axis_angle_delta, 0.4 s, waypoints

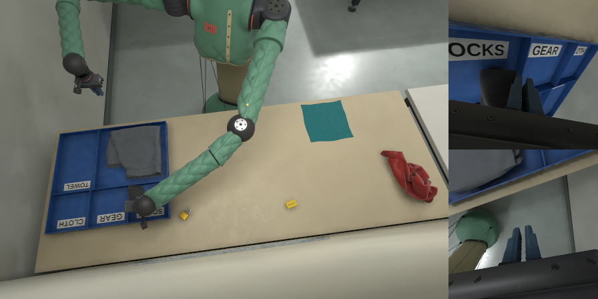R 573 -523 241, 0 0 -100, 34 -94 0, 8. L 1042 -163 105, 11 -57 -81, 34 -75 57, 6. Base. Camera 1057 327 1237, -35 -13 -93, -30 95 -2

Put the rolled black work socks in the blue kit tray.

right position: 0.0 0.1 0.1; gripper: 0.9
left position: -2.4 5.2 -3.4; rotation: -0.94 -0.33 0.11 2.2; gripper: 0.6
base: 0.0 0.0 0.0
